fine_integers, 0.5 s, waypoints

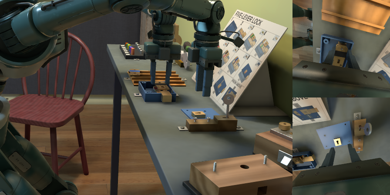R 524 -210 87, 1 0 -100, 9 -100 0, 42. L 460 53 40, 0 1 -100, 100 1 0, 36. Base. Camera 153 -1429 438, 17 94 -29, 99 -16 5
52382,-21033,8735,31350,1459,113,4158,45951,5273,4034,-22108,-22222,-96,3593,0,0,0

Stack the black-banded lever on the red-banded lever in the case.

52393,-21054,8762,31350,1460,113,4158,45953,5278,4016,-22110,-22226,-86,5093,8,5,2
